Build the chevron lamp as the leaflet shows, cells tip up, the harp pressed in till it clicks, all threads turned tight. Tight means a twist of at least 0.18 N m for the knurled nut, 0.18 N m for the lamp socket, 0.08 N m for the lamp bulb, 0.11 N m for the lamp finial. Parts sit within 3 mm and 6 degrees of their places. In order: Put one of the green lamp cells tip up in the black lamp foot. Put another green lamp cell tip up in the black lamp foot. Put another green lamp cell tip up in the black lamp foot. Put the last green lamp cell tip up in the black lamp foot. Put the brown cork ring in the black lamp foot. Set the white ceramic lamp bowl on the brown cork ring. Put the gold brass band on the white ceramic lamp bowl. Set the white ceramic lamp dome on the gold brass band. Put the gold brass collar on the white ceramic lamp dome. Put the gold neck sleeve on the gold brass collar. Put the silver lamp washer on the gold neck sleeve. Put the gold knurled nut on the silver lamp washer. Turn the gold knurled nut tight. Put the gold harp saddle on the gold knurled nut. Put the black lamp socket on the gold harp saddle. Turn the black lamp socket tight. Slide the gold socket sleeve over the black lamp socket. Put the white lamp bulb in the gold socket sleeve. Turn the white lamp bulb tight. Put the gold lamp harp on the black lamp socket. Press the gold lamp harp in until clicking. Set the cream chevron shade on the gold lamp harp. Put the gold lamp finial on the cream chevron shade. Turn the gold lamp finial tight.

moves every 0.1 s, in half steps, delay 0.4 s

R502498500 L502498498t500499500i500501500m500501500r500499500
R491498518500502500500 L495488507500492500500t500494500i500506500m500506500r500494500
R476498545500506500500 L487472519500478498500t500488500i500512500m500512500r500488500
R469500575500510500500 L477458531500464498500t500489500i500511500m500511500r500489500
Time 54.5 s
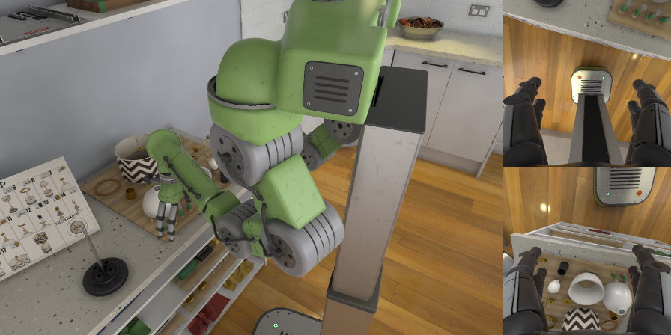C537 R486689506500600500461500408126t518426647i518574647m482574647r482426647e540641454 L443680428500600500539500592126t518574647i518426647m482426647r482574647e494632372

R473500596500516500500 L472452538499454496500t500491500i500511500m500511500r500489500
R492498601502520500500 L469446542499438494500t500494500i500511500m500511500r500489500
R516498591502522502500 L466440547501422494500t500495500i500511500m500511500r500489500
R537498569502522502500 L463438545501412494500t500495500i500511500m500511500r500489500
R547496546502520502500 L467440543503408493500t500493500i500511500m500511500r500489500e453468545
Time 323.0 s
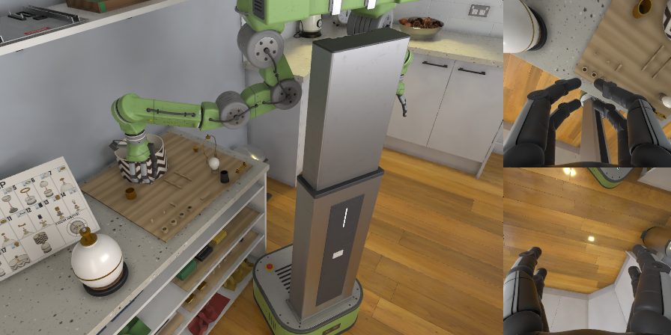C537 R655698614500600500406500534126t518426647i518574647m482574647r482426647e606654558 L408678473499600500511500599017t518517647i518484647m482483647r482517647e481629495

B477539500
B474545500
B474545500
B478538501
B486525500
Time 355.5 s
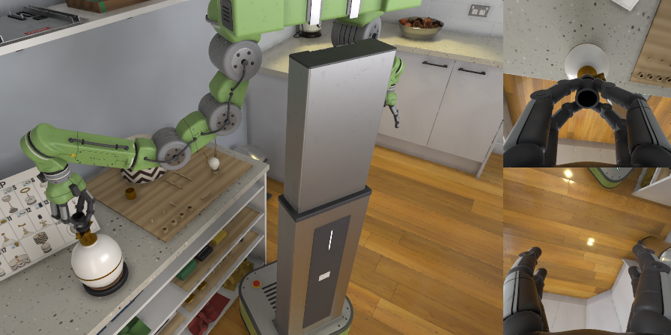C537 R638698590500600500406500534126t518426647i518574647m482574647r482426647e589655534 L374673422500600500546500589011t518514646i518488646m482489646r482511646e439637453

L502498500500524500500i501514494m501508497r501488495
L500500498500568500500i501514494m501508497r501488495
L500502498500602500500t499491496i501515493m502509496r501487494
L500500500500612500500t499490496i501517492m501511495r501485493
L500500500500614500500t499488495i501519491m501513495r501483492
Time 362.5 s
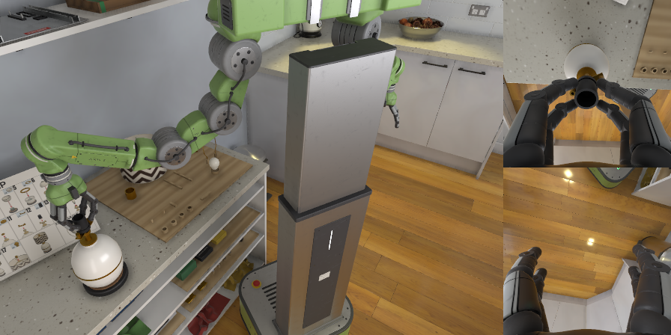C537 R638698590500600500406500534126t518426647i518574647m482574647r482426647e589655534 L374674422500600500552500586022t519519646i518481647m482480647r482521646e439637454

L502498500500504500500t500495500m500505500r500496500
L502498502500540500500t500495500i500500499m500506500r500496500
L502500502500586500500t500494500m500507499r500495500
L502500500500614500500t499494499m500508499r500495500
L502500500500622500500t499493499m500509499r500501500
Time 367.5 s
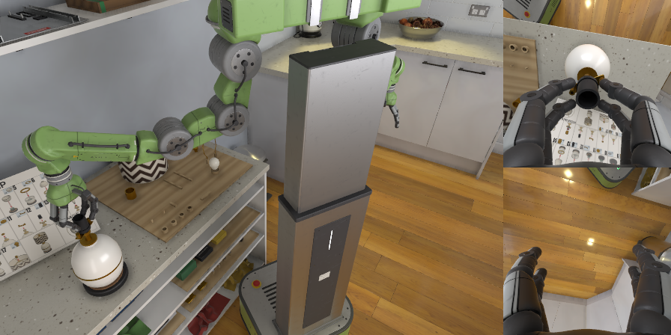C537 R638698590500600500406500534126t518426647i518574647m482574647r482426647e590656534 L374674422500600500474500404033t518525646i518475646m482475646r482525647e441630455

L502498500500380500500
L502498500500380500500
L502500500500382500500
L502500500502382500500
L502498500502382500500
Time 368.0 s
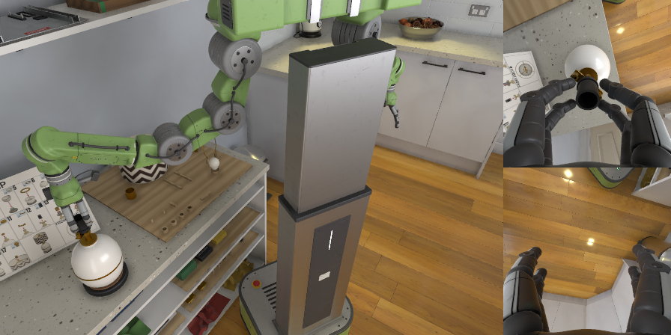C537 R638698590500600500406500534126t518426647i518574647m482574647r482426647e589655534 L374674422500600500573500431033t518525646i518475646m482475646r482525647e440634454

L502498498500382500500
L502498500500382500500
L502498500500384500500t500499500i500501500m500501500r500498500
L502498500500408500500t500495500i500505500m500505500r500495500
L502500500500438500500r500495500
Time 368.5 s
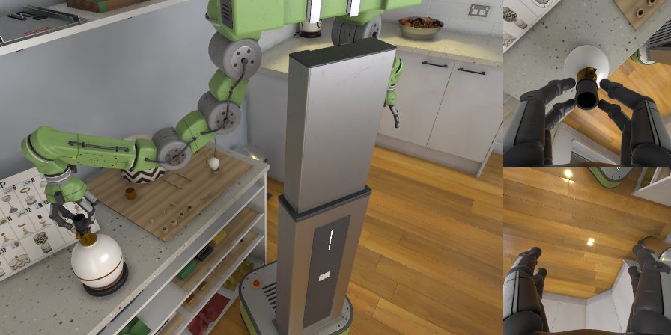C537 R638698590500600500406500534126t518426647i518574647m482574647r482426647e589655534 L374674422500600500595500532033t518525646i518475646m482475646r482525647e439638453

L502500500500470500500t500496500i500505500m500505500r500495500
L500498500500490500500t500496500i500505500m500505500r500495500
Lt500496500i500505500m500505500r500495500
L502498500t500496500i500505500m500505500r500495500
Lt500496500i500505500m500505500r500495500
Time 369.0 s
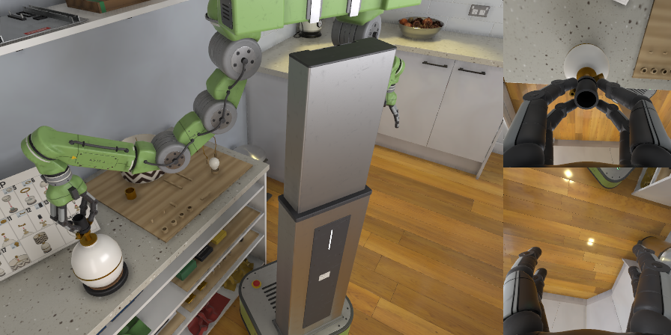C537 R638698590500600500406500534126t518426647i518574647m482574647r482426647e589655534 L374674422500600500551500586024t518520646i518480646m482480646r482520647e438639453

Lt500496500i500501500m500505500r500498500
L502500500500504500500t500496501m500500499r500500499
Re500502500 L502500500500538500500t500499499i500504498m500504498r500495498e507488503
L502500500500584500500t500494497i500513495m500512495r500487495
L502500500500612502500t500490495i500520492m500518493r500480492
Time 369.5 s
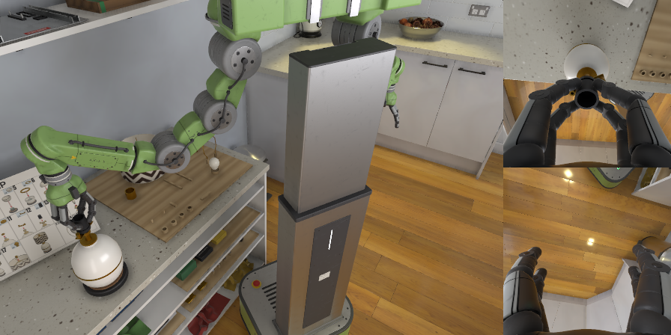C537 R638698590500600500406500534126t518426647i518574647m482574647r482426647e589655534 L374674422500600500551500586013t518514647i518485647m482485647r482515647e438639453

L502498502500620502500t500488494i500520491m500520491r500480491
L502498502500620500500
L502498502500620500500m500518492
L502498502500620500500t499490496i500518492
L502498502500620500500
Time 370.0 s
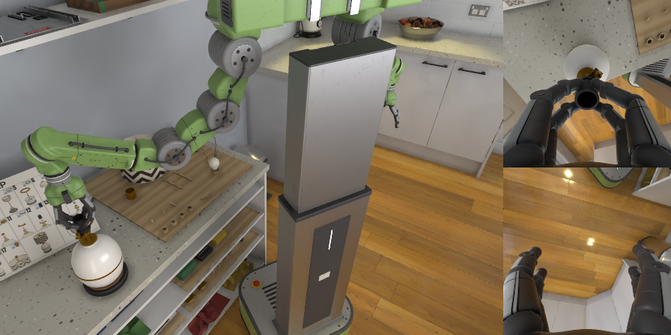C537 R638698590500600500406500534126t518426647i518574647m482574647r482426647e589655534 L374674422500600500595500531007t519511645i518488646m482488646r482512646e439636454

L502498502500620500500
L502498502500620500500
L502498502500620500500
L502498502500620500500
L502498502500620500500
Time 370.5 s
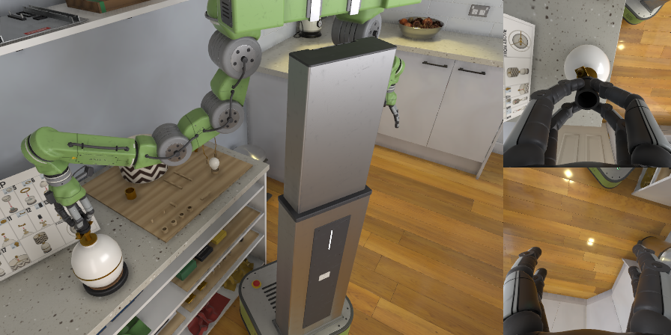C537 R638698590500600500406500534126t518426647i518574647m482574647r482426647e589655534 L373674422500600500571500430006t519511645i518489645m482489645r482512646e440633454

L502498502500620500500
L502498500500620502500
L502498500500620502500
L502498500500620500500
L502498502500620500500
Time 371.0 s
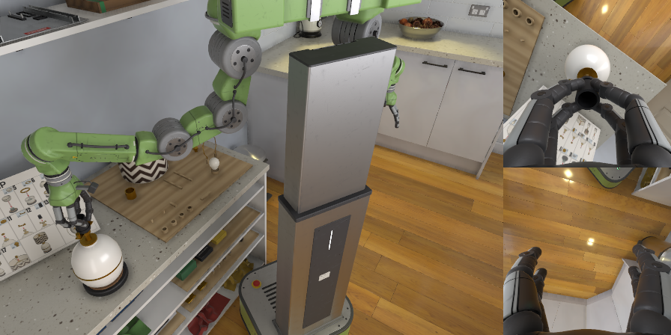C537 R638698590500600500406500534126t518426647i518574647m482574647r482426647e589655534 L374674422500600500471500404006t519511646i518489645m482489645r482512646e441629455

L502498502500620500500
L502498502500620500500
L502498502500618502500
L502498502500620502500
L502498502500620500500
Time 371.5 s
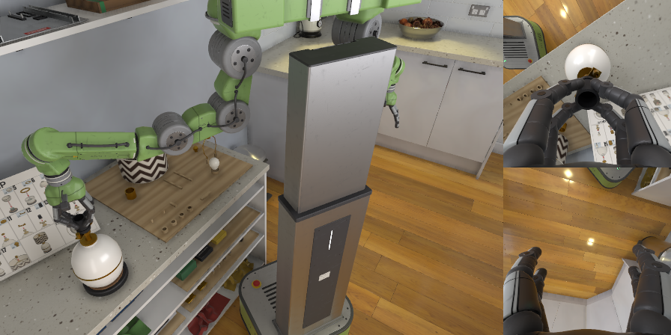C537 R638698589500600500406500534126t518426647i518574647m482574647r482426647e589655534 L374675422500600500402500481006t519511646i518489645m482489645r482512646e442624455

L502498502500618500500t499490496i501515494m501514494r501484493
L502498502500592500500t500496499i500506498m500506498r500493498
L502498502500560500500t500501500i500500499m500500499r500501500
L502498502500532500500t500501500i500499500m500499500r500501500
Lt500502500m500499500r500501500
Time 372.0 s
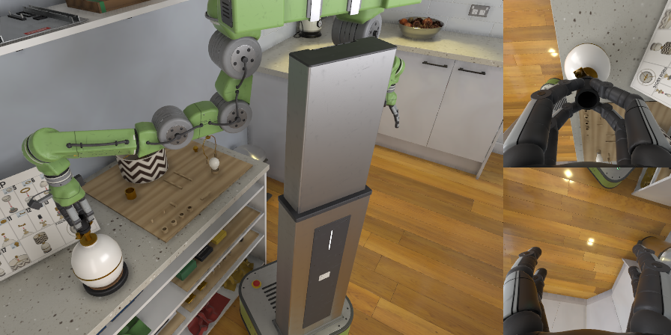C537 R638698589500600500406500534126t518426647i518574647m482574647r482426647e589655534 L374675422500600500437500578007t519511645i518488646m482489646r482511646e443619455

Lt500503500i500499500m500499500r500502500
Lt499505500i500497500m500496500r500505500
Lt499512500i500490500m500489500r500511500
Lt499511500i500488500m500487500
L502498500500498502500t500506500i500488500
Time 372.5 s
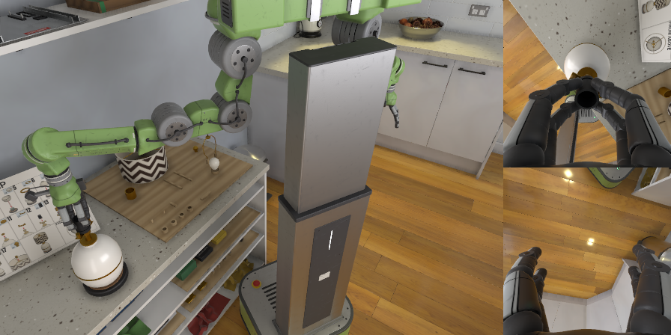C537 R638698590500600500406500534126t518426647i518574647m482574647r482426647e589655534 L374674422500600500463500593012t520513646i518485646m482487646r482514646e443618455

L502498498500494502500i500496500m500497500r500502500
L502498498500486500500i500501500
L502498500500480500500
Re500502500 L500498500500466500500e500490502
L500500500500432500500
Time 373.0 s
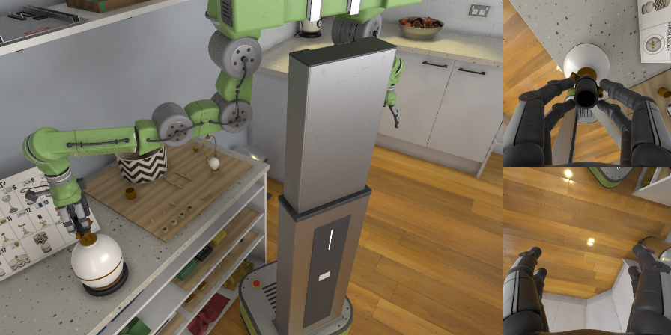C537 R638698590500600500406500534126t518426647i518574647m482574647r482426647e589655534 L374674422499600500461500592036t519525646i518473646m482474646r482524646e443618455

L500498500500402500500
L502500500500388500500
L502500500500384500500
L502500500500384500500
L502498500500384500500
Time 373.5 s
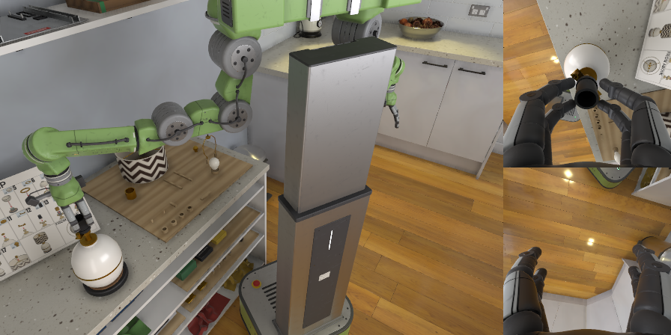C537 R638698590500600500406500534126t518426647i518574647m482574647r482426647e589655534 L374674422500600500422500563033t519525646i518475646m482475646r482524646e443619455

L502498500500384500500
L502500500502382500500
L502500500502384500500
L502498500500384500500
L500498500500384500500
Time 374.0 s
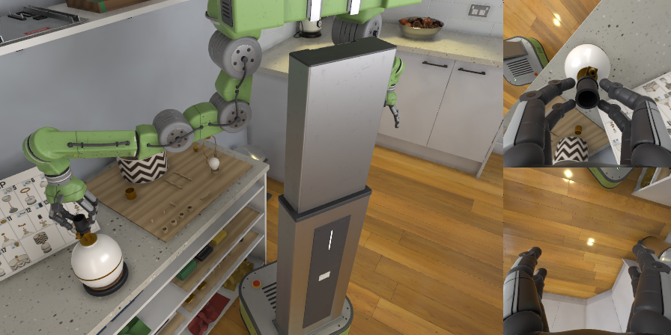C537 R638698590500600500406500534126t518426647i518574647m482574647r482426647e589655534 L374674422499600500407499463033t519525646i518475646m482475646r482524646e442624455

L500500500500384500500
L502500500502384500500
L502498500500384500500
L502498500500384500500
L500498500502384500500
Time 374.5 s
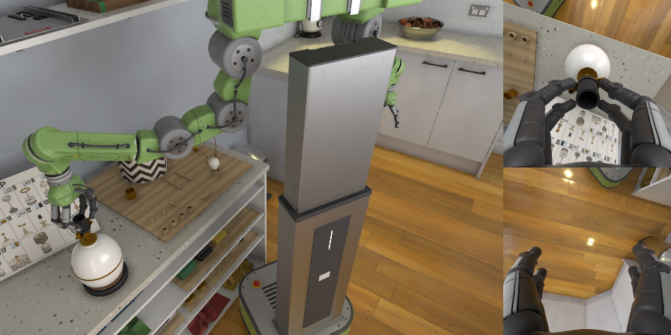C537 R638698590500600500406500534126t518426647i518574647m482574647r482426647e589655534 L374674422499600500487500401033t519525646i518475646m482475646r482524646e441629455

L502500500502384500500
L502500500500384500500
L502500500500384500500
L502498500500384500500
Re500502500 L502498500500384500500e498504498
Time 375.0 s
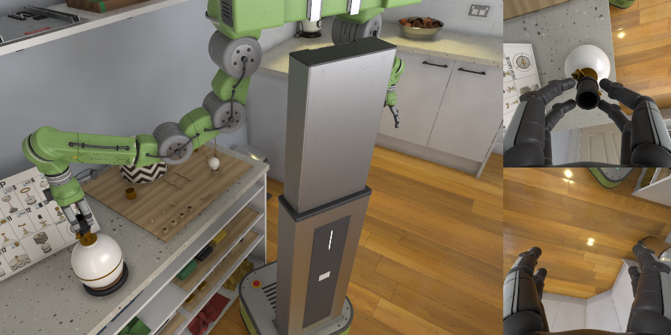C537 R638698590500600500406500534126t518426647i518574647m482574647r482426647e589655534 L374674422500600500580500440033t519525646i518475646m482475646r482524646e440633454

L500498500500384500500
L502498500500384500500
L502498500500390500500t500498500i500502500m500502500r500497500
L502500500500418500500t500497500i500504500m500504500r500495500
L502500498500450502500t500497500
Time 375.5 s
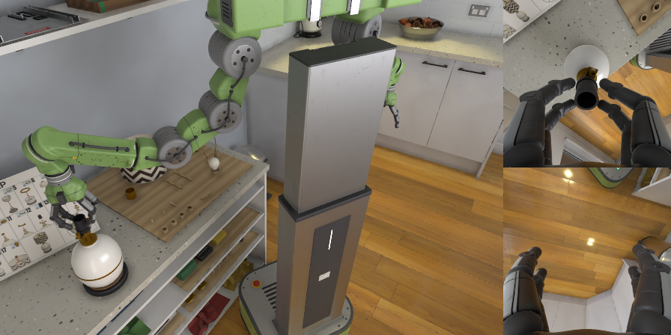C537 R638698590500600500406500534126t518426647i518574647m482574647r482426647e590655534 L374674422500600500592500540033t519525646i518475646m482475646r482524646e439636454

L502498500500476502500t500497500i500504500m500504500r500495500
L502498500t500497500i500504500m500504500r500495500
Lt500497500i500504500
Lt500497500i500504500m500504500r500495500
Lt500497500i500504500m500504500r500495500
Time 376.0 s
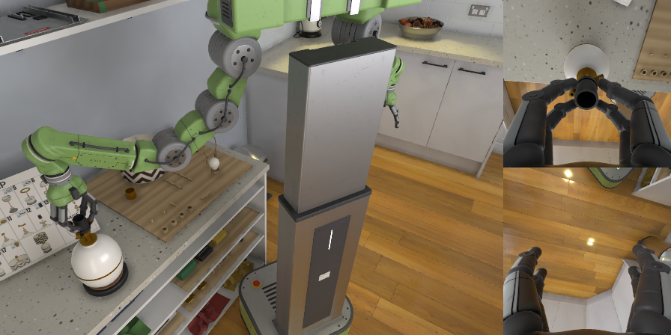C537 R638698590500600500406500534126t518426647i518574647m482574647r482426647e590655534 L374674422500600500550500587026t519521646i518479646m482479646r482519646e439638454

Lt500497500i500504500r500495500
L502500500500524500500t500497501i500499501m500504501r500500499
L502500500500570500500t500497501i500499500r500501500
Re500502500 L500500500500606500500t500496501m500499500e504480501
L500500500500620500500t500499499i500504499m500502499r500498499
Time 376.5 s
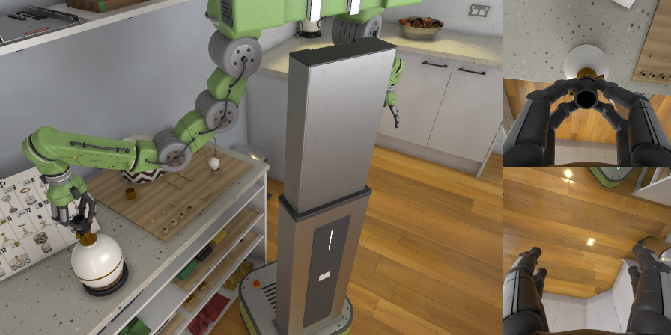C537 R638698590500600500406500534126t518426647i518574647m482574647r482426647e589655534 L374674422499600500549500587016t519516646i518484647m482484646r482514647e439638454

L500500502500622500500t499493497i500512496m500511496r500489496
L500500502500622500500t499488495i500519493m500518493r500481493
L500498502500622500500t499486494i500521491m500521491r500480491
L502498502500622500500
L502498502500622500500i500518492
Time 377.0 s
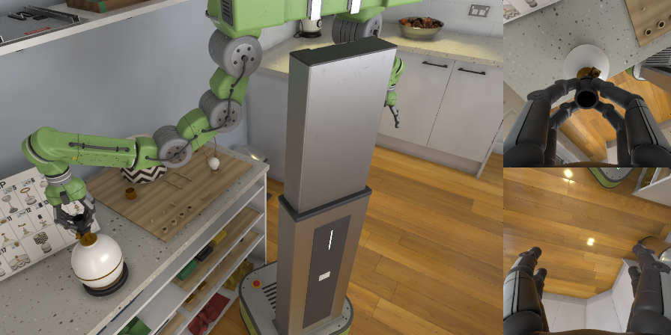C537 R638698590500600500406500534126t518426647i518574647m482574647r482426647e590656534 L374674422500600500598500518012t519513646i518485646m482487646r482513646e440635454

L502498502500622500500r500482492
L502498502500622500500
L502498502500622500500
L502498502500622500500
Re500502500 L502498502500622500500e507476503
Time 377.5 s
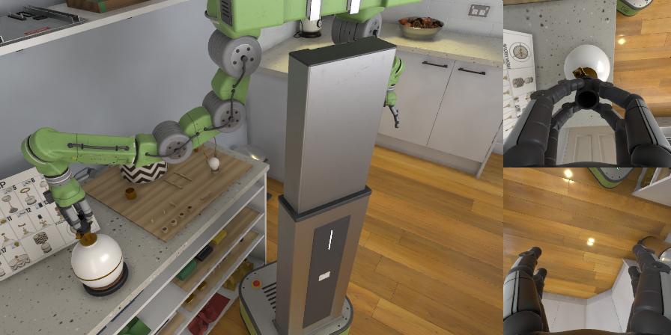C537 R638698589500600500406500534126t518426647i518574647m482574647r482426647e590656534 L373675422500600500560500420007t519512646i518488646m482489646r482511646e441631454

L502498502500622500500
L502498502500622502500
L502498502500622502500
L502498500500622500500
L502498500500624500500
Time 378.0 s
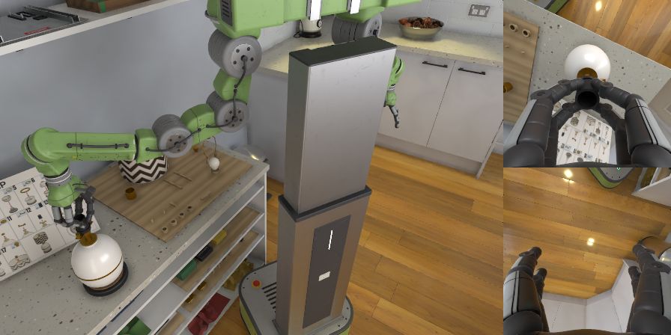C537 R638698590500600500406500534126t518426647i518574647m482574647r482426647e590656534 L373675422500600500455500411007t519512646i518488646m482490646r482511646e442625455

L502498500500622500500
L502498502500622502500
L502498502500622502500
L502498500500622500500
L502498500498622500500
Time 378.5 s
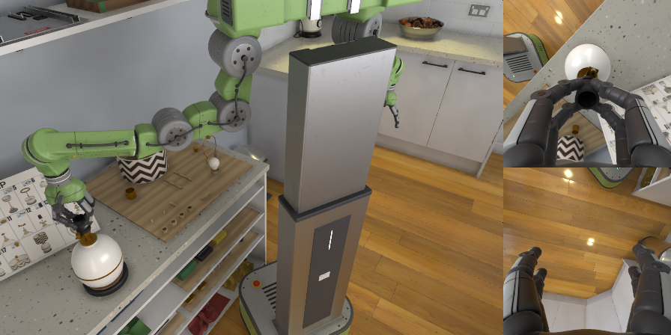C537 R638698590500600500406500534126t518426647i518574647m482574647r482426647e590656534 L374675422500600500400500501007t519512646i518488646m482490646r482511646e442621455

L502498502500608500500t499490495i500515493m500516492r500484492
L502498502500576500500t499498498i500506497m500505497r500495497
L500498502500542500500t499508500i500493500m500492500r500508500
L502498502500518502500t499512501i500488501m500487501r500513501
Lt500513501i500487501m500486501r500514501
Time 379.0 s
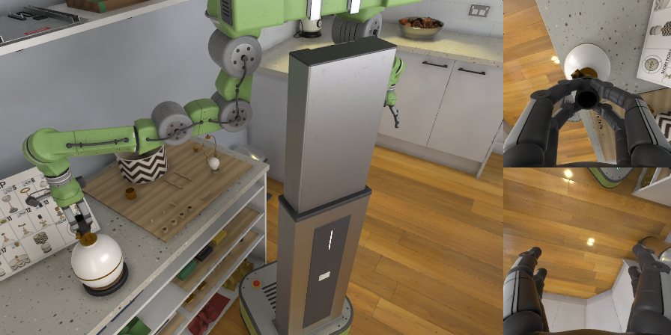C537 R638698590500600500406500534126t518426647i518574647m482574647r482426647e590656534 L374675422500600500453500588008t519512646i518488646m482490646r482511646e443616455

L502498500t500507501i500490501m500488501r500509501
Lt500502500i500497500m500496500r500503500
L500500498500492500500
L502500498500474500500t500499500m500502500
L502498498500448500500i500501500
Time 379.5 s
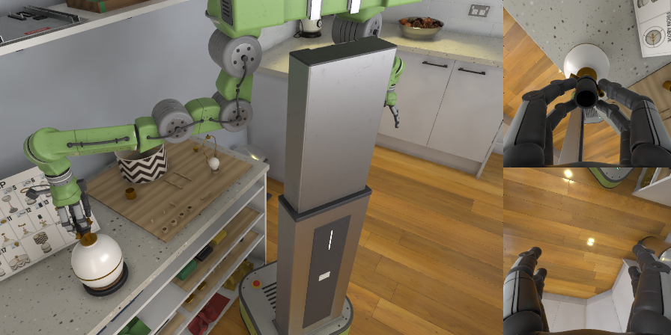C537 R638698590500600500406500534126t518426647i518574647m482574647r482426647e590656534 L374675422499600500471500596034t518525647i518475647m482475647r482525646e443616456

L502498500500416500500
L502498500500392500500
L502500500500384500500
L500500500502382500500
L500498500502382500500
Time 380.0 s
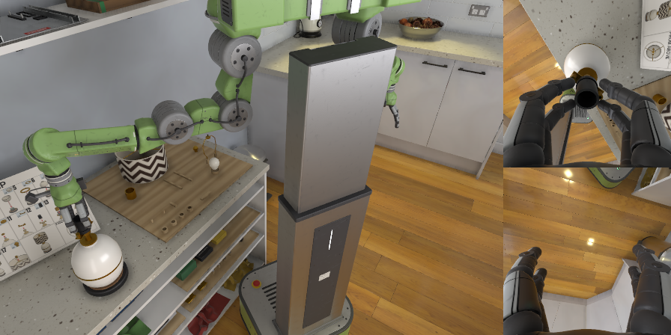C537 R638698590500600500406500534126t518426647i518574647m482574647r482426647e590656534 L374675422500600500439500579033t518525647i518475646m482475647r482525646e443617456

L502498500500384500500
L502500500500384498500
L502500500500382500500
L502498500500382500500
L502500500500382500500
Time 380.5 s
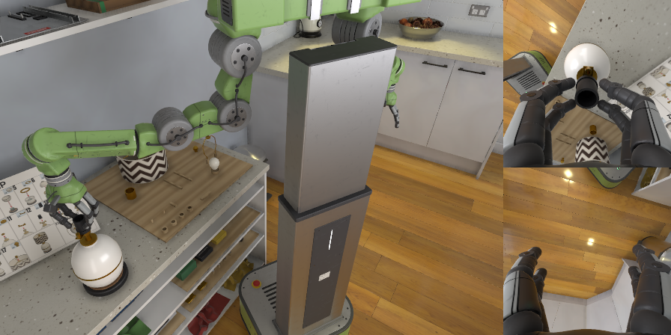C537 R638698590500600500406500534126t518426647i518574647m482574647r482426647e590656534 L374675422500600500401500485033t518524647i518475646m482475647r482525646e442623455

L500498500500382500500
L500500500500384500500
L502500500500384500500
L502498500502382500500
L502498500502382500500
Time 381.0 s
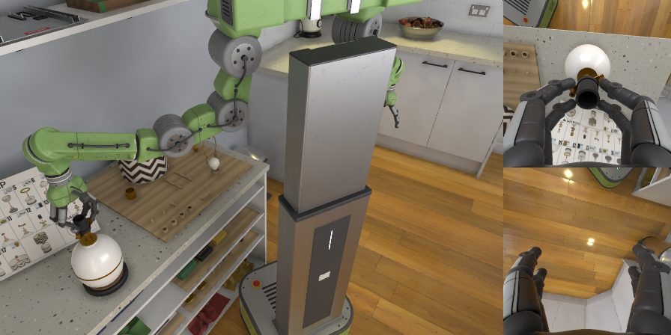C537 R638698590500600500406500534126t518426647i518574647m482574647r482426647e590656534 L374675422500600500466500406033t518524647i518475646m482475647r482525646e442628455

L502498498500384500500
L502500500500384500500
L502500500500382500500
L500498500500382500500
L500498500500382500500
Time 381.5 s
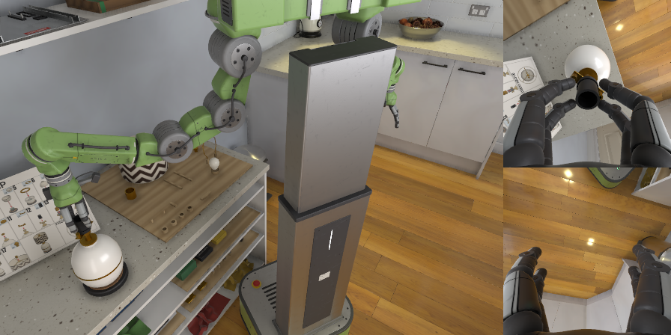C537 R638698590500600500406500534126t518426647i518574647m482574647r482426647e590656534 L374675422500600500566500425033t518524647i518475646m482475647r482525646e441632454

L502500500500384500500
L502500500500384500500
Re500502500 L502498500500382500500e500502498
L502498500500396500500t500495500i500505500m500505500r500496500
L502500500500428500500
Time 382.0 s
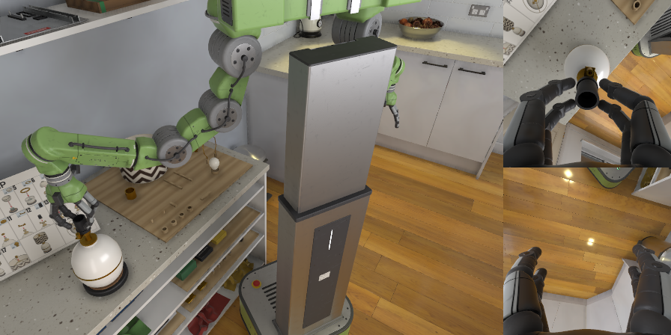C537 R638698590500600500406500534126t518426647i518574647m482574647r482426647e590656534 L374675422500600500598500521033t518524647i518475646m482475647r482525646e439636454

L502498500500458502500t500495500m500505500r500496500
Lt500495500i500505500m500505500r500496500
Lt500495500m500505500r500496500
Lt500495500i500505500m500505500r500496500
L502500500500500500500t500495500i500505500m500505500r500496500
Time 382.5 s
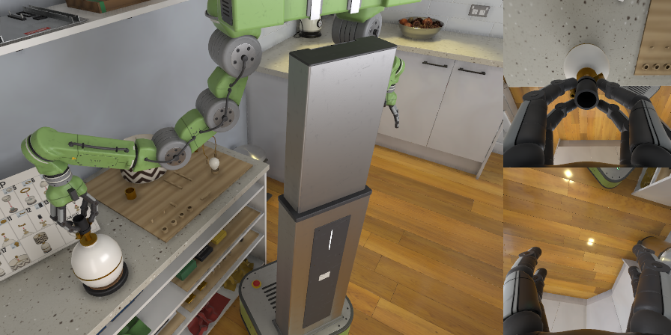C537 R638698590500600500406500534126t518426647i518574647m482574647r482426647e590656534 L374675422500600500555500584024t518520647i518480646m482480647r482521646e439637454

Lt500495500i500505500m500505500r500496500
Lt500500499i500499500m500500499r500496501
L502500500500520500500t500501499m500500499r500496500
L502500500500560500500t500495499i500506498m500506498r500497499
L500498500500590500500t500490497i500514495m500513496r500491496
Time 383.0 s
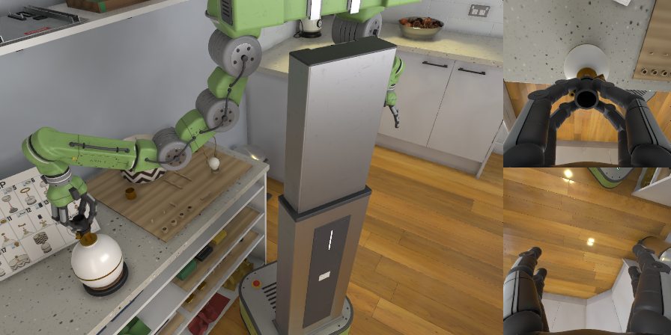C537 R638698590500600500406500534126t518426647i518574647m482574647r482426647e590656534 L374675422500600500553500585013t518513647i518484647m482485647r482516646e439637454

L500498500500602500500t500488496i500518493m500517494r500486494
L500498500500604500500t500488495i500517493m500518493r500485493
L502498502500606500500t499487494i500518492m500518491r500484492
L502498502500606500500t499487494i500518492m500519491r500483492
L502498502500604500500
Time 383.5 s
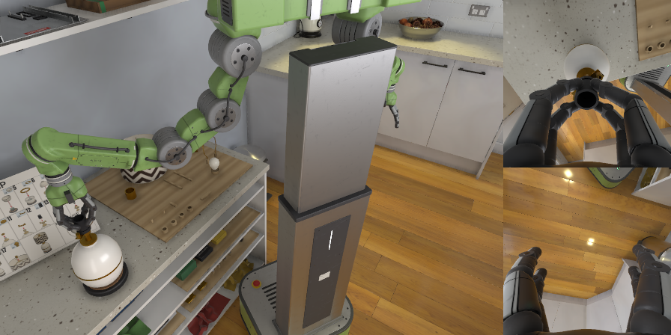C537 R638698590500600500406500534126t518426647i518574647m482574647r482426647e590656534 L374675422500600500590500544007t519511646i518487646m482488646r482513646e439636454

L502498502500604500500
L502498502500604500500
L502498502500604500500
L502498502500604500500
L502498502500592500500t499489495i500516493m500516493r500486494
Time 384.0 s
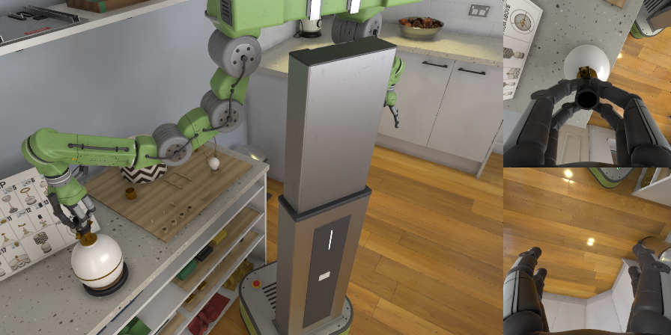C537 R638698589500600500406500534126t518426647i518574647m482574647r482426647e590656534 L373675422500600500588500452006t519510646i518488646m482490646r482512645e440633454

L502498502500568500500t499498498i500506497m500505497r500495497
L502498502500540500500t499509500i500493500m500492500r500507500
L502496500500518502500t499513500i500487501m500486501r500512501
L502496500t499513500i500486501m500485501r500512501
Lt499509500r500509501
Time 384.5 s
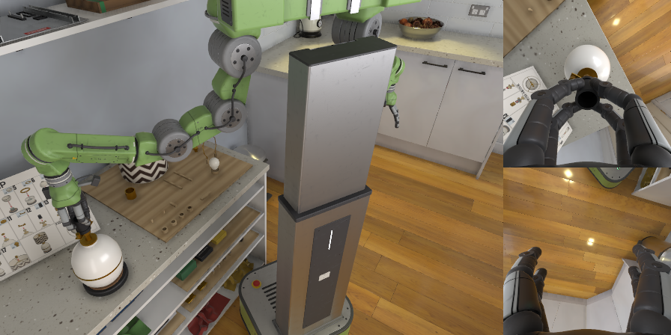C537 R638698589500600500406500534126t518426647i518574647m482574647r482426647e590656534 L373675422500600500523500403007t519511646i518488646m482489646r482512646e441630455

Lt500503500i500497500m500497500r500503500
L502500500500492500500t500499500
L502500500500474500500
L502500500500450500500
L502498500500420500500
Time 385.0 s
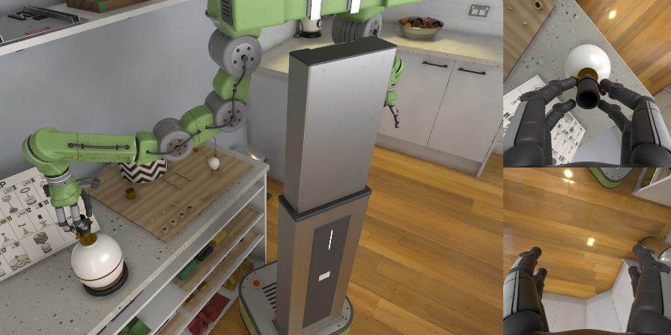C537 R638698590500600500406500534126t518426647i518574647m482574647r482426647e590656534 L374675422500600500516500401036t518526646i518474646m482474646r482525646e441630455

L502498500500398498500
L500498500500390500500
L500500500500402500500t500496500i500505500m500505500r500496500
L502500500500430500500
L502500500500458500500r500496500e498498500
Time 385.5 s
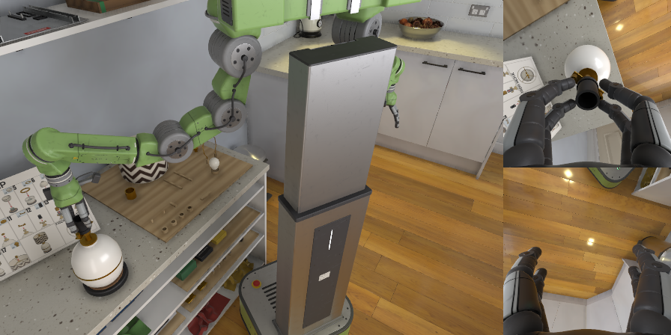C537 R638698590500600500406500534126t518426647i518574647m482574647r482426647e590656534 L374675422500600500565500424033t518524646i518475646m482475646r482525646e441632454

L502498500t500496500i500505500m500505500r500496500
L502498500500496500500r500496500
Lt500496500i500505500m500505500r500496500
Lt500496500i500505500m500505500r500496500
Li500505500m500502500r500496500
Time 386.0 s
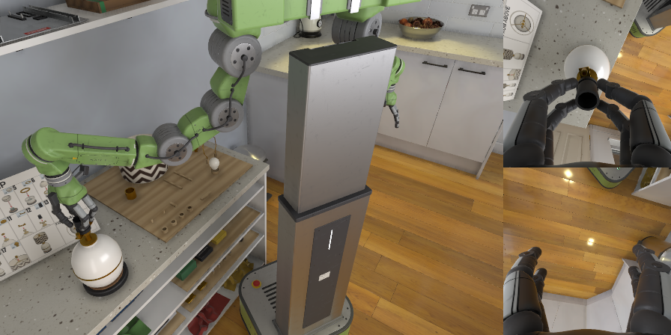C537 R638698590500600500406500534126t518426647i518574647m482574647r482426647e590656534 L373675422500600500595500470024t518520646i518480646m482480646r482520646e440633454

L502498500500504500500t500496501i500505500m500499500r500501500
L502498500500540500500t500496501i500505500r500501500
L502500500500586500500t500498500i500505500
L502500500500612500500t500498499i500504499m500505499r500496499
L502500498500618500500t500494497i500511495m500513496r500488496
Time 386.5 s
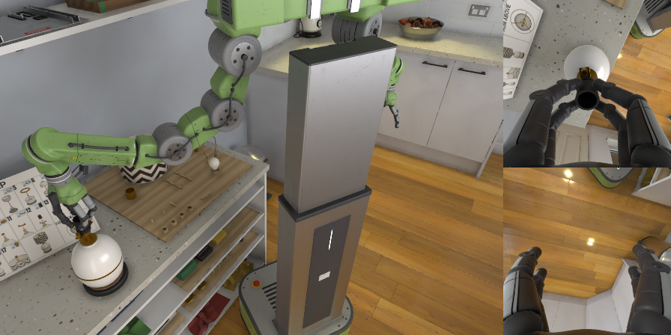C537 R638698590500600500406500534126t518426647i518574647m482574647r482426647e590656534 L374675422500600500595500469012t518514646i518487647m482483647r482517647e440633454

L500498498500600500500t500489495i500517491m500519492r500481493
L500498498500576500500t500488494i500518490m500519491r500480491
L500498498500562502500r500481492
L500496498500558502500i500515492
L498496498500556500500t499492496
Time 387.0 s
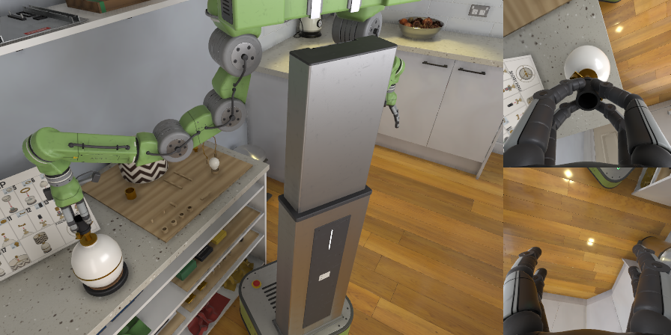C537 R638698590500600500406500534126t518426647i518574647m482574647r482426647e590656534 L374675422500600500537500407002t519510646i518492646m482487646r482516646e441630455

L498496498500556500500
L498496498500558500500
L498496498500558500500
L498496500500556500500
L498496500500556500500
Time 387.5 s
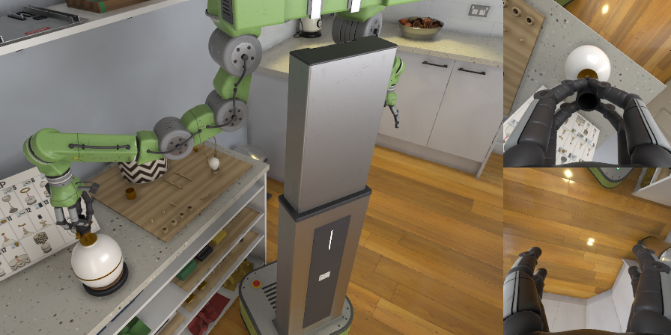C537 R638698590500600500406500534126t518426647i518574647m482574647r482426647e590656534 L374675422500600500483500401000t519507644i518493645m482487645r482515646e442629455

L498496500500558500500
Re500502500 L498496500500558502500e502482502
L498496502500558502500
L498496502500556500500
L498496502500544500500
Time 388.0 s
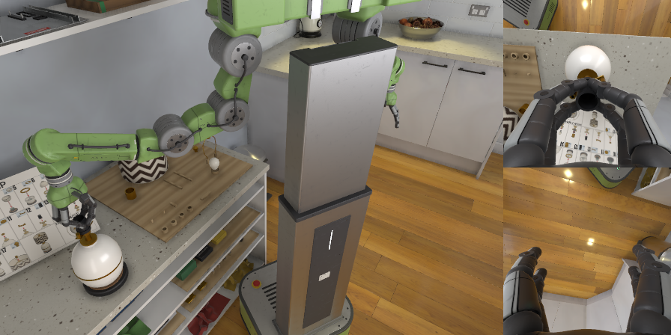C537 R638698590500600500406500534126t518426647i518574647m482574647r482426647e590656534 L374675422500600500436500423000t519507644i518493645m482487645r482515646e442626455

L498496502500530500500
L498496502500522500500
L498496502500518500500
L499496504500518500500
L499496504500520502500
